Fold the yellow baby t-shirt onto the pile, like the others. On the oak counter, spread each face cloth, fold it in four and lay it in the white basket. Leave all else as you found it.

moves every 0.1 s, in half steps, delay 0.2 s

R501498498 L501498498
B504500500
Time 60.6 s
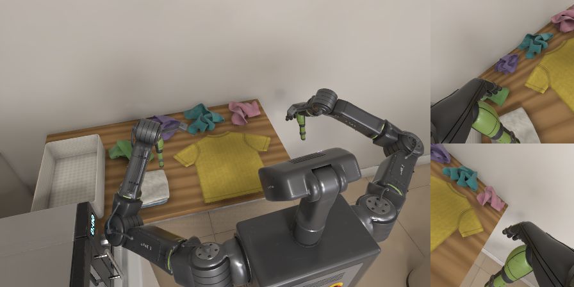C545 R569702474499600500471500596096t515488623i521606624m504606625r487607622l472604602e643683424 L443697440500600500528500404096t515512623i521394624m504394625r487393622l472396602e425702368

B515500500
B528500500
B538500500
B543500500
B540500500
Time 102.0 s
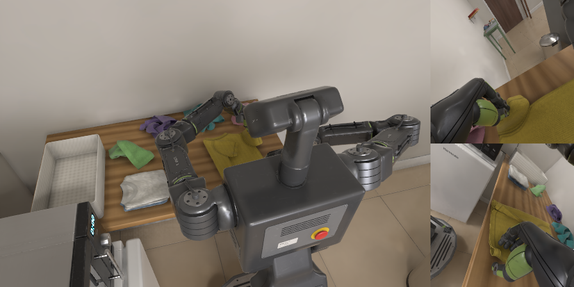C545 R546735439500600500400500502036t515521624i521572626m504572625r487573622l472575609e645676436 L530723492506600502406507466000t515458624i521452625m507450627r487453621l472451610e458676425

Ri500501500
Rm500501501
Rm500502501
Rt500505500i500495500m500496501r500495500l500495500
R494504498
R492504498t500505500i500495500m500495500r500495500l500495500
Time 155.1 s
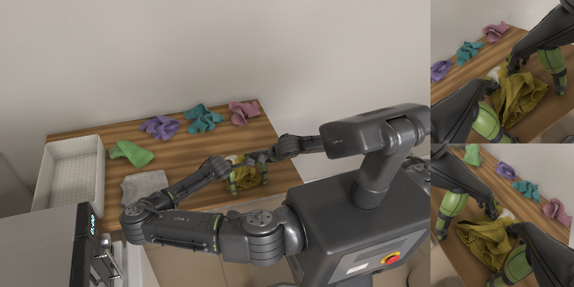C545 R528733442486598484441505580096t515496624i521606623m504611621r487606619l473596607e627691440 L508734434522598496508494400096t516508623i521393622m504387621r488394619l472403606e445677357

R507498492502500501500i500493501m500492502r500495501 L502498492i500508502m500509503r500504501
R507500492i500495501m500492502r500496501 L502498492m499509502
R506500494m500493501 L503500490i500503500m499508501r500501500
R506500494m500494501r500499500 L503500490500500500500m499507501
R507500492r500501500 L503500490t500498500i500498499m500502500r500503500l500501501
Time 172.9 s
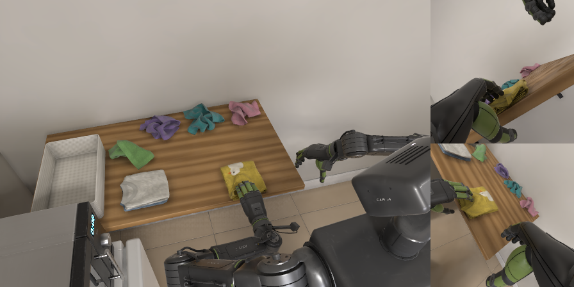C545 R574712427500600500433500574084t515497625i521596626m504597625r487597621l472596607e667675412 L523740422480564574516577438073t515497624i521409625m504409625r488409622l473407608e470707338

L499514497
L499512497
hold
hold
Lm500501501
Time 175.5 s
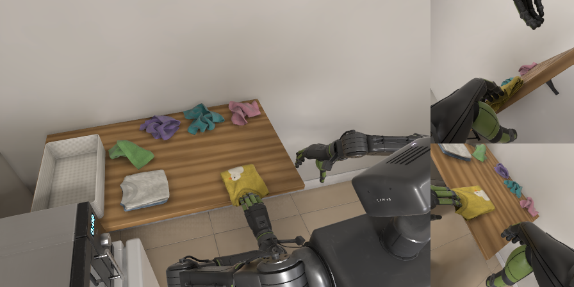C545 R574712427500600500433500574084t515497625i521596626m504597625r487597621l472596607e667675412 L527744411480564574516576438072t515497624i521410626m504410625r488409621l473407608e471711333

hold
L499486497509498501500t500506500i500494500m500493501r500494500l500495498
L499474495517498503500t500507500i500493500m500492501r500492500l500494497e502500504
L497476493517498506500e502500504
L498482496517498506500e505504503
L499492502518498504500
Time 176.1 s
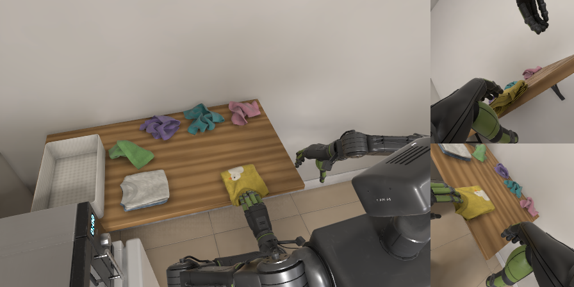C545 R574712427500600500433500574084t515497625i521596626m504597625r487597621l472596607e667675412 L526741411478558578516581444085t515503624i521403626m504403626r488403622l473403606e471711333

L498496508518500504500
L494498517517500506500
L493500524517500506500
L493500524517500506500
L491500523516500505500
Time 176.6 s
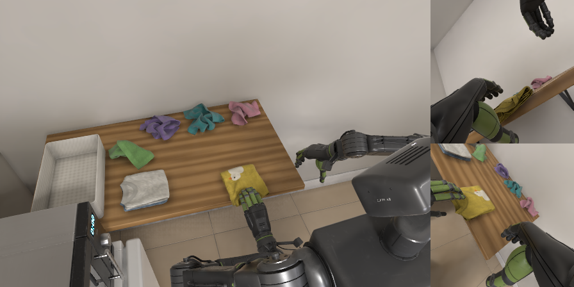C545 R574712427500600500433500574084t515497625i521596626m504597625r487597621l472596607e667675412 L525739414475543587512590459087t515504624i521402626m504402626r488401621l473404607e473712334

L493502524
L494506522
L494512513
L497514505
L499518502e509504508
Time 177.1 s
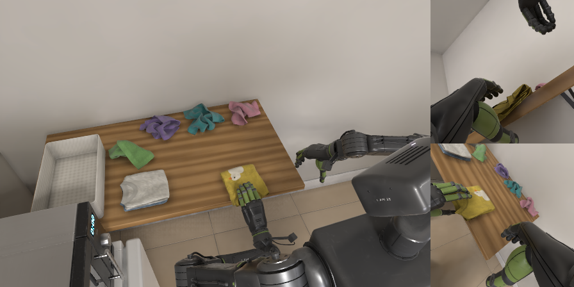C545 R574712427500600500433500574084t515497625i521596626m504597625r487597621l472596607e667675412 L523740421474534590510594467087t515504624i521402626m504402626r488401621l473404607e476714337

L500522500e512504507
L500524500e512508503
L501524498e512510500
L502522497e511510502
L500520496
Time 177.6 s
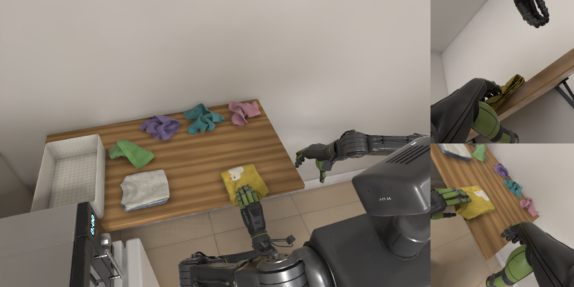C545 R574712427500600500433500574084t515497625i521596626m504597625r487597621l472596607e667675412 L522746422474534590510594467087t515504624i521402626m504402626r488401621l473404607e478715338

L499514497500500500500
Lm500503500l499496498
Lr500503501l498496498
Li500504501m500505500r500504501
hold
L500504496i500505501m500506500r500505501
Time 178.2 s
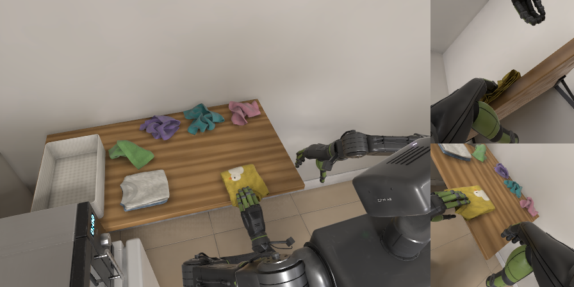C545 R574712427500600500433500574084t515497625i521596626m504597625r487597621l472596607e667675412 L523749422474533590509594468091t515504624i521399625m504398625r488398621l473402606e480717339

L501506491m500507500l498497498
L504506486i500505501r500506501
L504506482i500505501m500507500
L504506482i500506501
L504506482m500508500r500506501l499496498
L504506482
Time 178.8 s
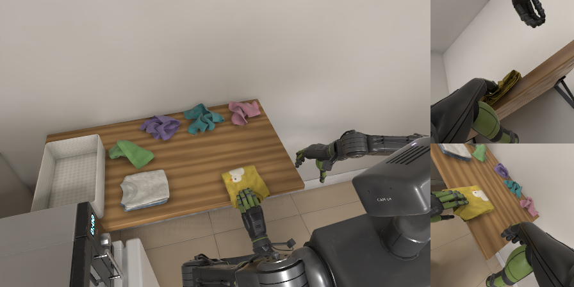C545 R574712427500600500433500574084t515497625i521596626m504597625r487597621l472596607e667675412 L523749420474533590509594468089t515504624i521400625m504400625r487399621l472402606e480717338

L504506482i500506501r500506500l500499499
L504506482m500508501r500506500l501501500
L504506482
L504506482
L504506482m501508501
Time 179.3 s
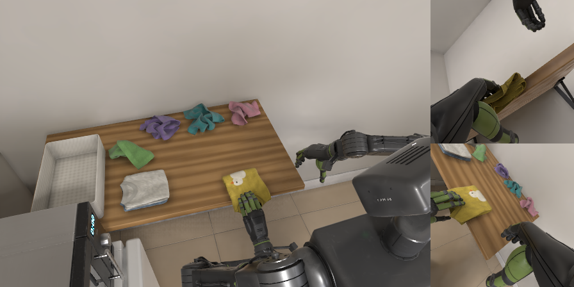C545 R574712427500600500433500574084t515497625i521596626m504597625r487597621l472596607e667675412 L524749417474533591509594468088t515504624i521401625m504401625r487401621l473404606e480717336

L504506482
Lr501504501
hold
Lm500506500r500501501
hold
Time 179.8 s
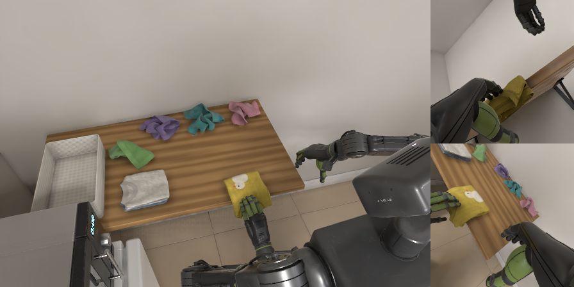C545 R574712427500600500433500574084t515497625i521596626m504597625r487597621l472596607e667675412 L525749413474533591509594468086t515504624i521403625m504403626r488405622l473404607e480718334

Li499503501r500500501
Lm500505500r500499500
hold
Li500503500r500499499
Li500502500m500505500r500499499
Lm500504500r500499500
Lr500499500
Lr500499500
Lr500499500
hold
Li500502501
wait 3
L497502501500500500500t500499500i500502500r500501500l499500500
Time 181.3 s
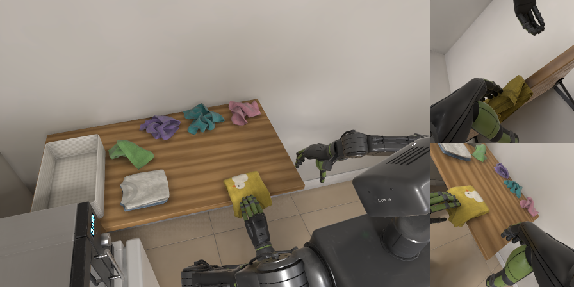C545 R574712427500600500433500574084t515497625i521596626m504597625r487597621l472596607e667675412 L525749413474533591509594468087t515504624i521402626m504402625r488401622l473404607e480718334

L497504505510500503500t500488500i500511499m500501500r500512500l499505502
L497506510519500507500i500511500l499506502
L495506511524500507500t500493500i500507500m500501500r500505500
L495504511524500507500t500497500m500506500r500505500
L495502511524500507500t500498500i500502500r500505500l500499499
L495502511525500506500t500499500i500503501m500501501r500503500l499496499e535518505
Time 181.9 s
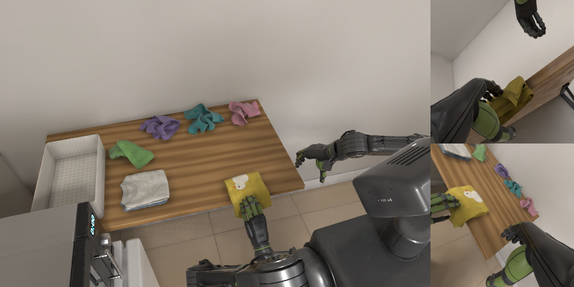C545 R574712427500600500433500574084t515497625i521596626m504597625r487597621l472596607e667675412 L525749415473520594505598481074t515494624i521406625m504403625r488408621l473413610e484720336

L495500511525500506500t501491500i500507501m500502501r500503500l499496499e538522500
L495500511524498507500t500499500i500506500m500505500r500504500l499498499e538520500
L496496507t500501500e523514497
L496496502503500502500i500504500m500505500e505506491
L497496501m500505500
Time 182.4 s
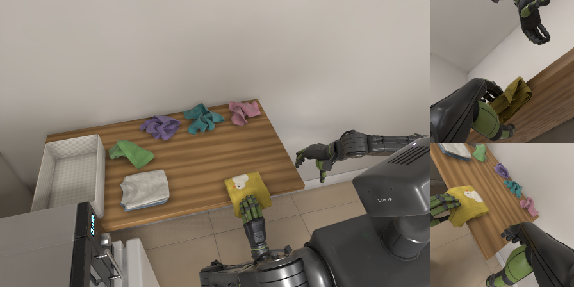C545 R574712427500600500433500574084t515497625i521596626m504597625r487597621l472596607e667675412 L524749418472494596499600505064t515488625i521410625m504407625r487411621l473412609e493726338

Li500502500m500501500r500502500l500501500
L499498502498500499500t500492500i500505501m500502500r500504500l500502500
Lt500501500i500502500m500504500r500501500l500499500
Lt500496500i500504500m500502500r500504500l500502500
L497500501t500504500i500502500m500504500r500500501l500499500
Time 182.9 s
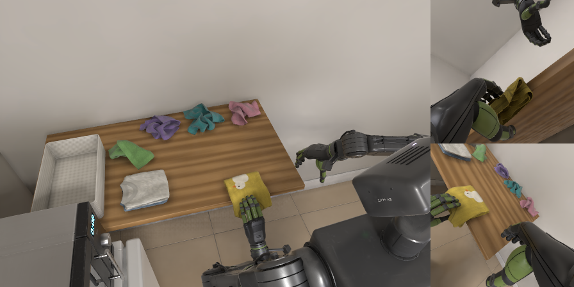C545 R574712427500600500433500574084t515497625i521596626m504597625r487597621l472596607e667675412 L524748418472492596498600507063t515490625i521413625m504410625r487414621l473414609e494726336

Lm500504500
Lm500505500
Li501503500m500505500
hold
Lm500505500r500501500
Li500503500m500506499
Lr501501499
Li500503500
hold
Li500503500m500506499r500501500
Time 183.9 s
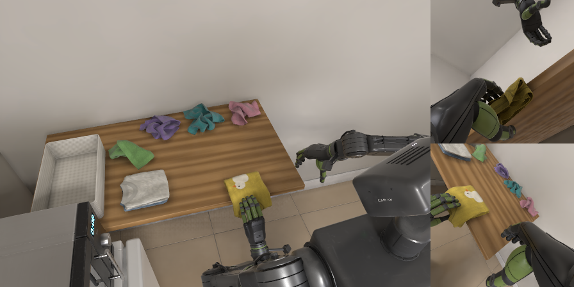C545 R574712427500600500433500574084t515497625i521596626m504597625r487597621l472596607e667675412 L524748418472492596498600507062t515491625i521414625m504414625r488414621l473412609e494726336

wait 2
Li500504501m500506500
hold
Lr499501501
hold
Li500503500
Lm500506499
Lt500496500i500505500m500504500r500505500l500505500
L499500502t500489500i500511500m500501500r500512500l500512500
L499496502
L496496502t500499500i500500499m500503500r501503499l500500499
L496496502t501494499i500505499m500507499r501502499l500498500
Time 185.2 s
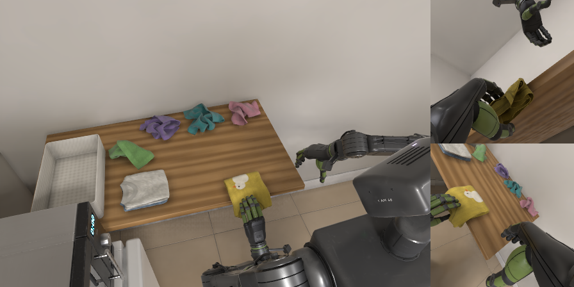C545 R574712427500600500433500574084t515497625i521596626m504597625r487597621l472596607e667675412 L524747418472492596498600508054t515485625i521417626m504414626r487419622l473421609e494726336

L499494502497500498500t501486497i500510499m500509499r501503499l500499500
L500492500494500499500t501482496i500512499m500509499r500503500l500502500
L498492499492500498500t501485497i500512499m500510499l500504500
L499494497490500497500t501490498i500512499m500510499r500503500l500506500
L499496497488500497500t500495499i500511499m500509499l500506500
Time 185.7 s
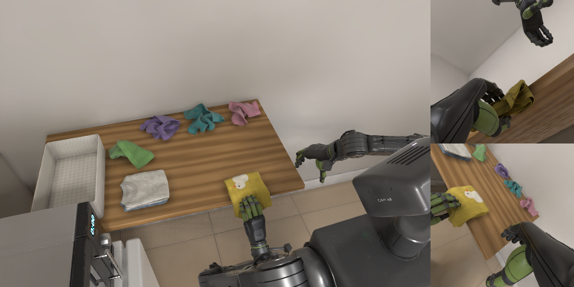C545 R574712427500600500433500574084t515497625i521596626m504597625r487597621l472596607e667675412 L524746418472495596499600505031t516468622i521423625m504421625r488421621l473422609e492725336

L499496497486500496500t499501501i500508499l500505500
L499498497482500496500t499505502l500505500
L499498495480500495500t499507502i500505499
L499498495478500494500t499506502i500504500m500505500
L500498496475500494500t500506501i500503500
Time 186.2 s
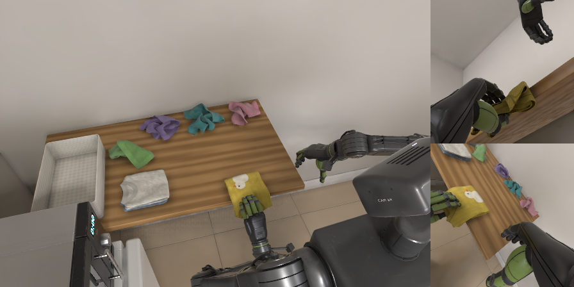C545 R574712427500600500433500574084t515497625i521596626m504597625r487597621l472596607e667675412 L524744417472507596502600493023t516465622i521427625m504426625r488424621l473431609e487723333

L500498496475500494500
L500498496476500493500t500503500l500501500
L499500495478500494500t500502501i500503500
L499500497484500495500t500502501
L498502499489500498500m500505499
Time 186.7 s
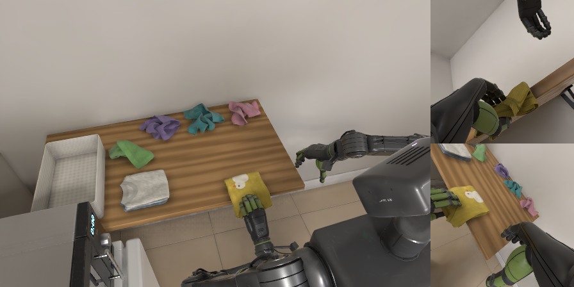C545 R574712427500600500433500574084t515497625i521596626m504597625r487597621l472596607e667675412 L525743416473528592508596473031t515472623i521427626m504426626r488424621l473432609e481721329

Lt500501500i500503499
hold
hold
hold
Lm500505499
L499504497t500501500
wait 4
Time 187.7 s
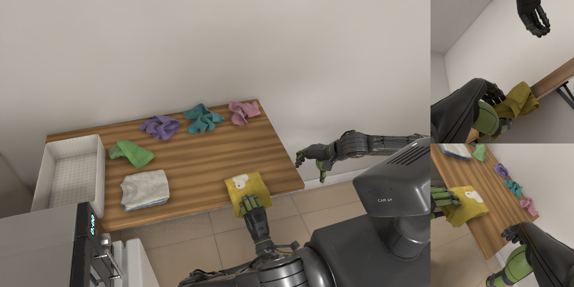C545 R574712427500600500433500574084t515497625i521596626m504597625r487597621l472596607e667675412 L525743416473533590509594468035t515475624i521426625m504425626r488424621l473433609e479720328

L498498499495500497500t500498500i500504500
L498494499490500497500t501493498i500507499m500507498
L498492499489500498500t501487497i499509498m500508498r500501500
L498492499489500498500t501485496i499510498m500508498r500502500
L498494499490500497500
L498494499490500497500i500507499m500506499r500502500l499501500
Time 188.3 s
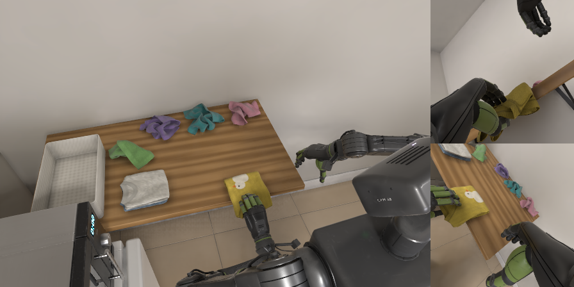C545 R574712427500600500433500574084t515497625i521596626m504597625r487597621l472596607e667675412 L525742416474538589510593464024t516469623i521430625m504429625r488424621l473433609e478719328

L500494500490500497500t500497499i500506499r500502500l499502500
L500494500490500497500t500497500i500506499m500505499l500502500e491490506
L498494499i500506499r500502500l500502500
L498494499497500501500t500496499m501505499l500502500
Lt500496499i500506499r500502500l500502500
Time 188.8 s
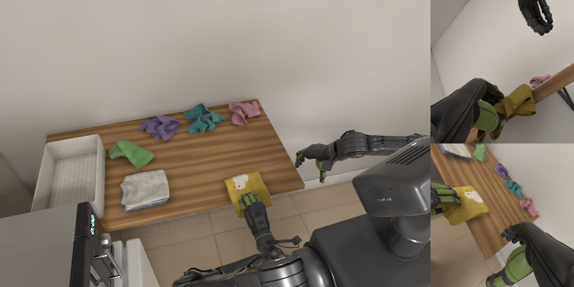C545 R574712427500600500433500574084t515497625i521596626m504597625r487597621l472596607e667675412 L525740416475546585513589456009t516459621i521436624m504434624r488427621l472434609e476717328

L499496497t500495498m500505499l500502500
Li500506498r500502500l500502500
Li500506498
Lt500495499m500504499r500502500l500501500
hold
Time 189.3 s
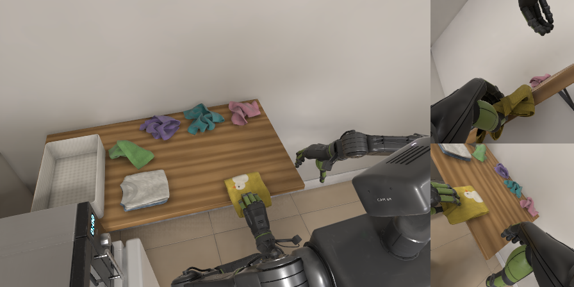C545 R574712427500600500433500574084t515497625i521596626m504597625r487597621l472596607e667675412 L524740416475547585513588455006t516458621i521437624m504437624r488431621l472438609e475716328

Li500506498r500502500l500501500
Li500507498
Lt500494498m500504499l500501500
Lr500502500
hold
Lm501505499l500501500
L500496500498500499500r500502500
L498484503489500495500i499508498
L497470505478500494500
L496464507476500493500t500493498r500502500
L497464510478500494500i500508498l500501500
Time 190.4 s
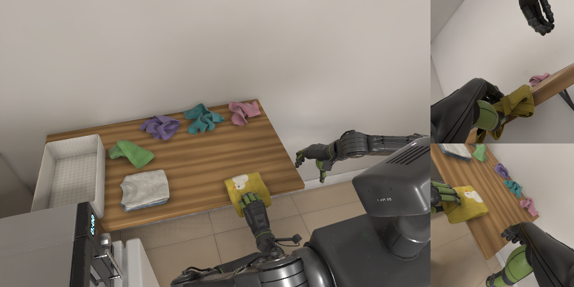C545 R574712427500600500433500574084t515497625i521596626m504597625r487597621l472596607e667675412 L524739416476550583514586452005t516458621i521438625m504438625r488435621l473440609e474715328

L498468511482500496500m500504498
L495468511486500496500m500505498r500502500
L493470515487500494500t501492497l500501500
L494470517486500496500i500508498
L496470518486500496500t500491497r500502500e492480528
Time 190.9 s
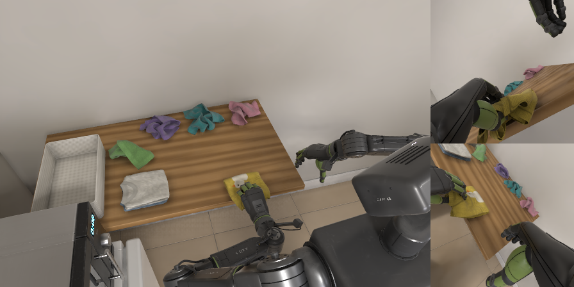C545 R574712427500600500433500574084t515497625i521596626m504597625r487597621l472596607e667675412 L523731419479567572519575436004t516458622i521439625m504439625r488438621l473441609e470711330

L495470520486500496500e492478528
L495472520486500496500i499508497l500501500e494480525
L493472519487500494500t500490496i499509497m500505499r500502499e497480524
L494472517489500495500e496478526
L494470517488500497500e496480526
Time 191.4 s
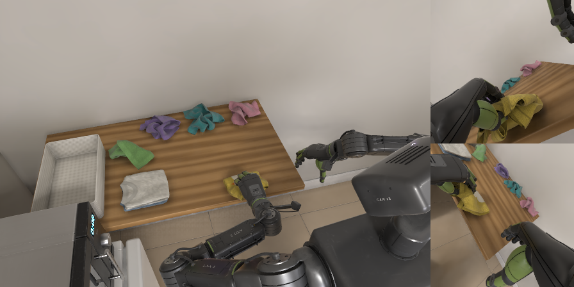C545 R574712427500600500433500574084t515497625i521596626m504597625r487597621l472596607e667675412 L522724424482577562521564426004t516458622i521439625m504440625r488440621l473442609e468705337

L494470517488500497500e500482523
L494472517490500497500e499482521
L494472517492500498500e498478522
L494472517492500498500m500505498e500480523
L495470516490500497500
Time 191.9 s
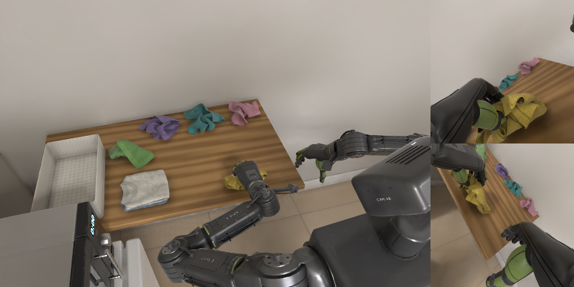C545 R574712427500600500433500574084t515497625i521596626m504597625r487597621l472596607e667675412 L520717429485584552523555420004t516459622i521439625m504440625r488442621l473443609e468700343

L495472516490500497500
L494472517489500498500
L494472517489500498500
L494472517492500498500l500501500
L495474516492500498500
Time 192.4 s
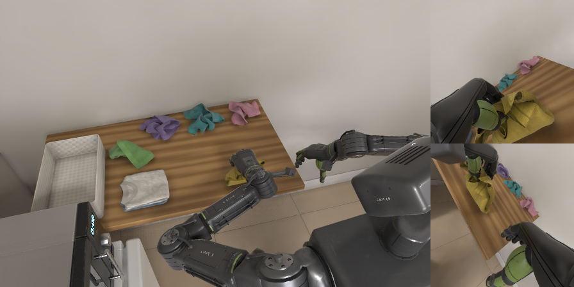C545 R574712427500600500433500574084t515497625i521596626m504597625r487597621l472596607e667675412 L519710434487588545525547415004t516459622i521439625m504441625r488442621l473443609e468695349

L498482508
L499492502
hold
hold
hold
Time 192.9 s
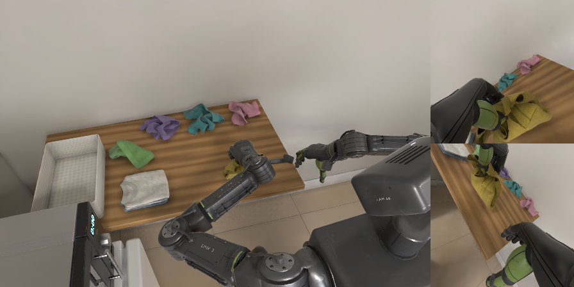C545 R574712427500600500433500574084t515497625i521596626m504597625r487597621l472596607e667675412 L518705438488591539525541412004t516459622i521440625m504441625r488442620l473443609e468691353

hold
hold
hold
hold
hold
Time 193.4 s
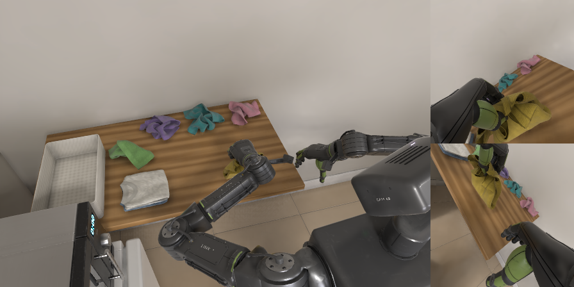C545 R574712427500600500433500574084t515497625i521596626m504597625r487597621l472596607e667675412 L517705438488591539525541412004t516459622i521440625m504441625r488442620l473444609e468691353

hold
hold
hold
hold
B501500500
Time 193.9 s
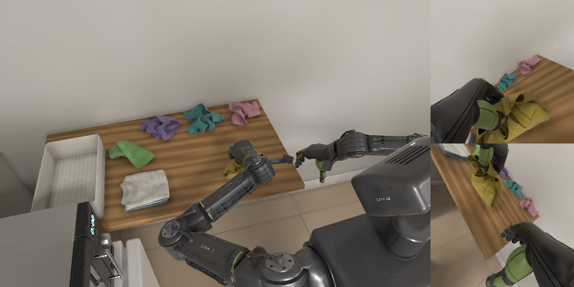C545 R574712427500600500433500574084t515497625i521596626m504597625r487597621l472596607e667675412 L517705438488591539525541412004t516459622i521440625m504441625r488442620l473444609e468691353

B506499500
B514498500
L501500503498500499500 B523496500
B532495500
B539494501
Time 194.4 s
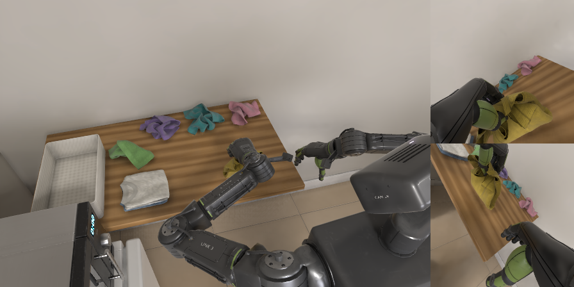C545 R573712430500600500433499574084t515497625i521596626m504597625r487597621l472596607e667675414 L517705441488591539525541412004t516459622i521440625m504441625r488442620l473444609e468691356

B544493501
B548493500
B551493500
L500496496 B553492501
B553492501
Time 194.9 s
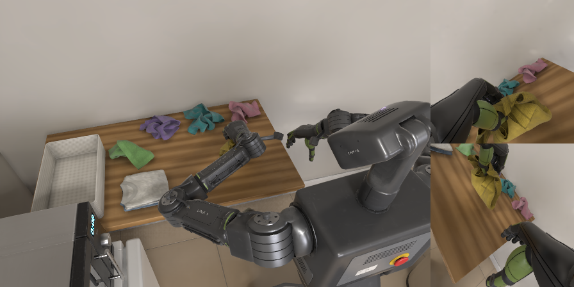C545 R570712455500600500432500574084t515497625i521596626m504597625r487597621l472596607e663675436 L513705465489592539526540412004t516459622i521440625m504441625r488442620l473444609e465691378

B553492500
B550492500
B546493501
B541494501
B535495500
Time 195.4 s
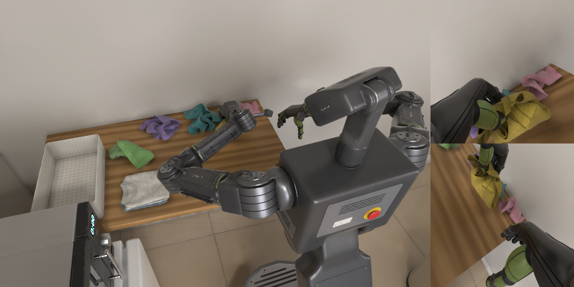C545 R565713484500600500432500574084t515497625i521596626m504597625r487597621l472596607e659675466 L509705494489592538526540412004t516459622i521440625m504441625r488442620l473444609e460691407

B528496500
B521497500
B512498500
hold
hold
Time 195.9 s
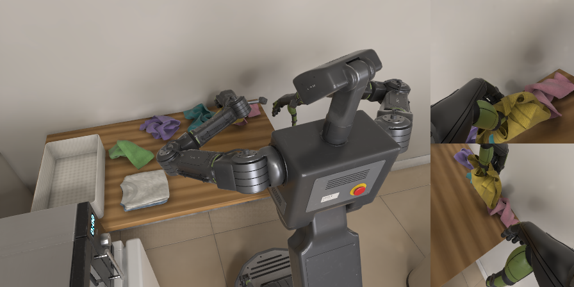C545 R563712500500600500432500574084t515497625i521596626m504597625r487597621l472596607e656675484 L506705510489592539526540412004t516459622i521440625m504441625r488442620l473444609e457691424

hold
hold
hold
hold
hold
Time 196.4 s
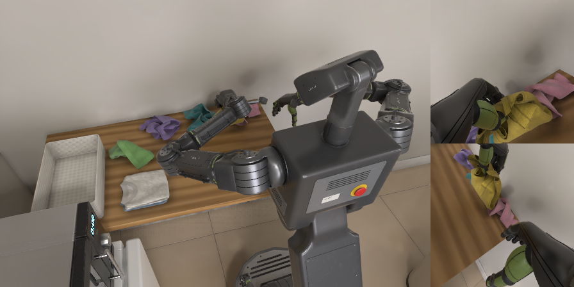C545 R563712499500600500432500574084t515497625i521596626m504597625r487597621l472596607e656675485 L506705510489591539526540412004t516459622i521440625m504441625r488442620l473444609e457691425

hold
hold
hold
hold
hold
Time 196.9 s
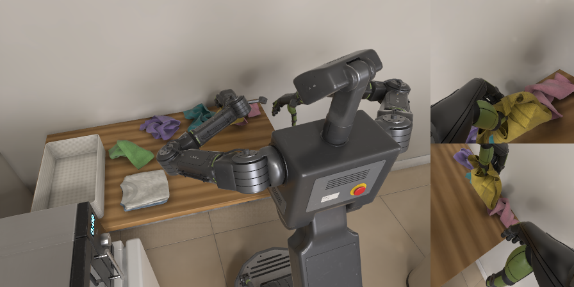C545 R563712500500600500432500573084t515497625i521596626m504597625r487597621l472596607e656675485 L506705510489591539526540412004t516459622i521440625m504441625r488442620l473444609e457691425

hold
hold
hold
hold
hold
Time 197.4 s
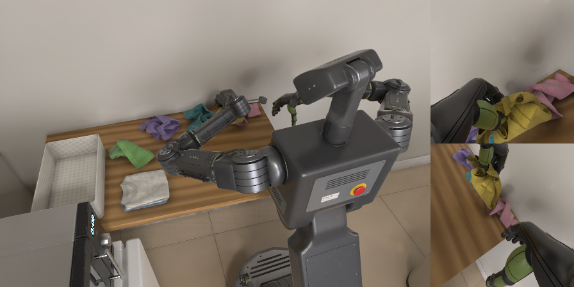C545 R563712500500600500432500574084t515497625i521596626m504597625r487597621l472596607e656675485 L506705510489592539526540412004t516459622i521440625m504441625r488442620l473444609e457691425

hold
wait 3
L490490482500508500500
L479484466498518499500
L474482458498520499500
L474480458498520499500
